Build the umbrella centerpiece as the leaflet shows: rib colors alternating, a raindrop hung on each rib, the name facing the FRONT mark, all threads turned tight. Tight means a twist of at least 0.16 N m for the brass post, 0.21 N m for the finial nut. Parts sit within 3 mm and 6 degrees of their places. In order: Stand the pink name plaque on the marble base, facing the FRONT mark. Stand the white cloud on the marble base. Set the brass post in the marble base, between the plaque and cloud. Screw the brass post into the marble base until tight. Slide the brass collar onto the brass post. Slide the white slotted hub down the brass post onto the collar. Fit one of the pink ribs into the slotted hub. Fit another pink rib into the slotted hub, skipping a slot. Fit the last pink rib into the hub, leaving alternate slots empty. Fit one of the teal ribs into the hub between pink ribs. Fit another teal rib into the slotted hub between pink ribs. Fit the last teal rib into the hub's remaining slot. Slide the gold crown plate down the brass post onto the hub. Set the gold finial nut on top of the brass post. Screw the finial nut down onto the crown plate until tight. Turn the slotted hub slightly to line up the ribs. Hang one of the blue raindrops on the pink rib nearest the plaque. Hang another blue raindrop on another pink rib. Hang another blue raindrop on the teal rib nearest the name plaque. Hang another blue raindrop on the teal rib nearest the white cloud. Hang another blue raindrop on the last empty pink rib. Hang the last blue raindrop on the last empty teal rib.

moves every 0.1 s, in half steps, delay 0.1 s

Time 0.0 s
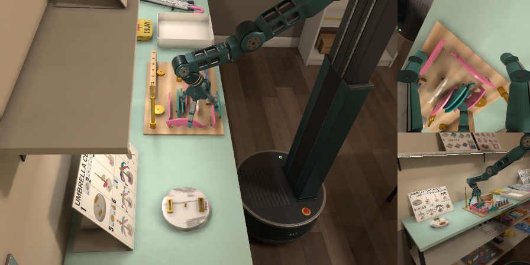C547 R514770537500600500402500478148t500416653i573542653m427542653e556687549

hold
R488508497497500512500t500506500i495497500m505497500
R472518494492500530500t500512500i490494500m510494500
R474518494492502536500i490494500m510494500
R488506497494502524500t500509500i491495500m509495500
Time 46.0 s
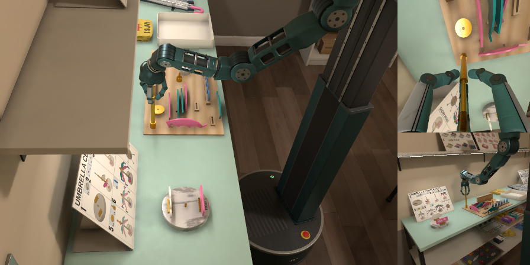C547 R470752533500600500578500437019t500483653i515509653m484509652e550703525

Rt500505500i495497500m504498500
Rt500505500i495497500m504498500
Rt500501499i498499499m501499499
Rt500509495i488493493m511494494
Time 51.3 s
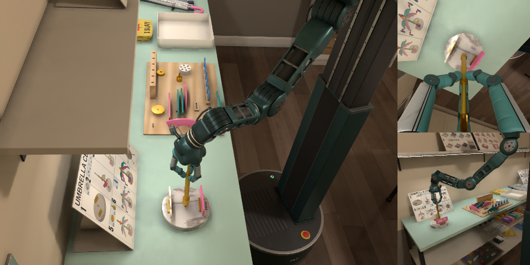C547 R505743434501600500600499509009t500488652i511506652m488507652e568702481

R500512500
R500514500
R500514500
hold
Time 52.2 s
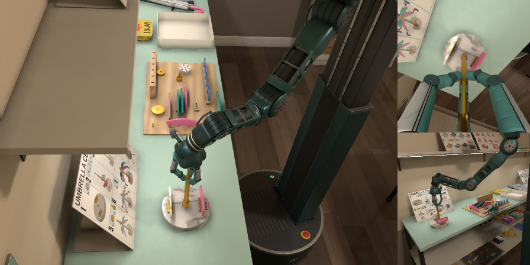C547 R506747435500600500600500509009t500488652i511506652m488507651e569703482

R502502500500572498500t500518490i476487483m523486483
R502502498500590500500i476488484m523486484
R502502498500594500500i476488484m523486484
R502502498502592500500i476488484m523486484
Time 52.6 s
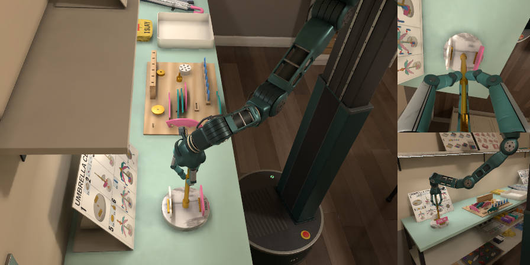C547 R506747435500600499595499468009t500488652i511506652m488507651e567698477

R502502498502588500500i476488484m523486484
R502502498500560500500t499517490i477488484m523486484
R500502500500528500500i477488484m523486484
Ri477488484m522486484
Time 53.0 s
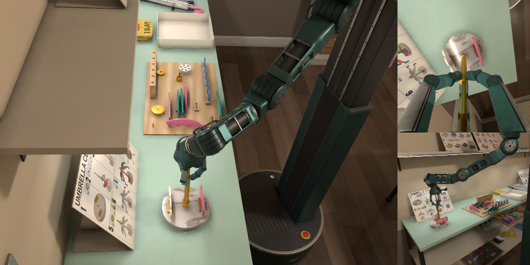C547 R506747435499600499563500422009t500488652i511506652m488507651e562684470

Ri477488484m522486484
R500502500500498498500t500515492i480490487m520488487
Rt500506497i491495495m509495495
R500502500500496500500t500499500i501500500m500500501
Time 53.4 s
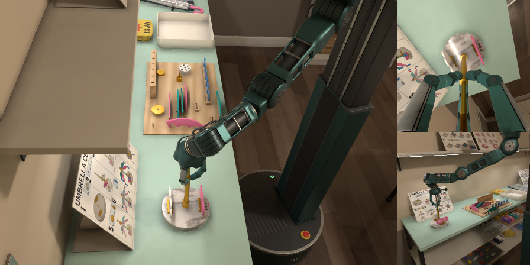C547 R506747435499600500560500420009t500488652i511506652m488507651e561682470

R500502498496474497500t500499500m499500500
R500502500493444495500t500498500i501501500m499501500
R498502500491422492500t500499499i502501499m498501499
R496500499489410492500t500498499m498501499
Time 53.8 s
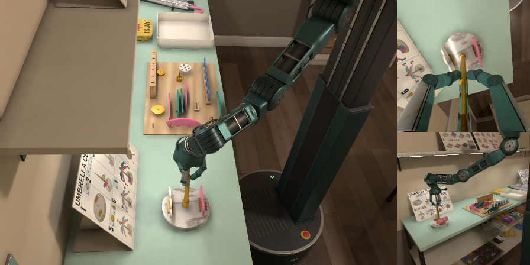C547 R506747435502600498573497432014t500485652i513507652m486508652e563689472

R496498499490404488500i502501500
R496500499492402486500m499500500
R496498499494400487500
R498500498498400487500i502501500
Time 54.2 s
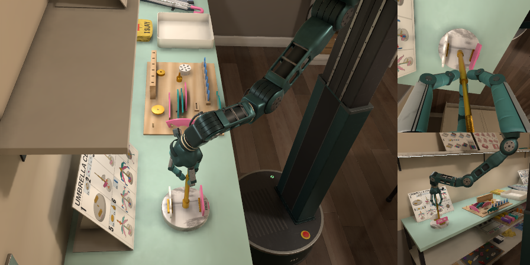C547 R506747434513599496599487491018t500483651i514508652m484509651e563697480

R496498497498416489500t500499501
R498500498499452494500i502501500m500500501
Rt500499501m499500501
R502500502500498500500
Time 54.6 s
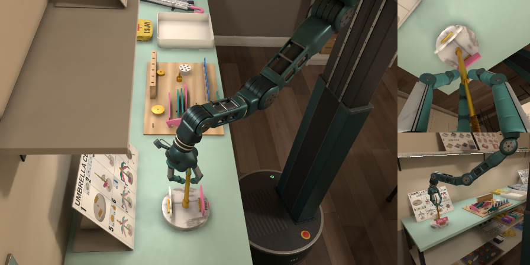C547 R506747434520598505587480545020t500482652i516509652m484509652e560695482

Rt500499500
hold
hold
Rt500501500i499500500m501499500
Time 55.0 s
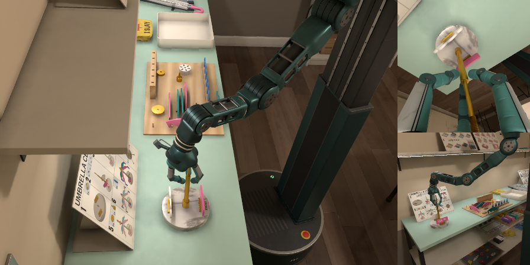C547 R506747434520598505587480546021t500481652i517510652m484509652e560695482

Rt500505500i497498500m504498500
R500500500500502500500
R500500500500508500500t500505500i496498500m504498500
R500500500500540500500t500501500i496498500m504498500
R502500502500576500500t500499500i501500500m504497500
